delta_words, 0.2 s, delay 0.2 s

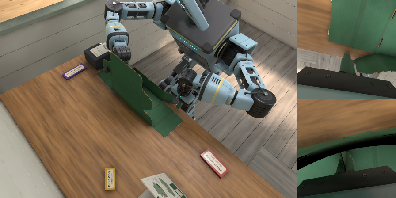R -96 923 773, -8 99 -8, -69 0 72, 2. L 221 904 624, -1 100 -1, -69 1 73, 0. Base. Camera 939, 6 81 59, 100 -7 0

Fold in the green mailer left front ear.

R left 3 down 18 near 1 tipaway 1 tipright 1 close 2 L right 16 down 7 away 71 tipaway 0 B500500500
